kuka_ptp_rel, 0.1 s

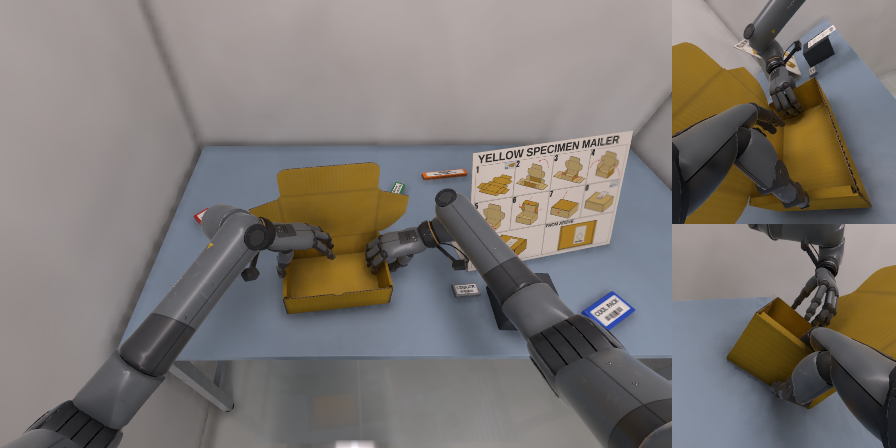R joints 32 23 -22 59 90 -78 -90, 557 -112 806, -3 33 -94, -7 94 34, 15, tips 17 31 123, 25 62 124, 6 63 124, -14 66 121. L joints 12 23 -25 104 51 -66 -35, 529 68 879, 6 -12 -99, -42 90 -13, 96, tips 17 11 122, 29 -106 123, 6 -107 124, -18 -107 121. Torso joints 743. Base. Head 0 50. Camera 126 0 1493, 64 0 -77, 0 -100 0

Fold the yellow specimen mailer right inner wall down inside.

R: PTP_REL {A1 0.04, A2 -0.02, A3 0.00, A4 -0.08, A5 0.01, A6 0.00, A7 -0.03}
R: GRIP(1.0)
R: SET_index({index_x -0.2, index_y 1.1, index_z 1.1})
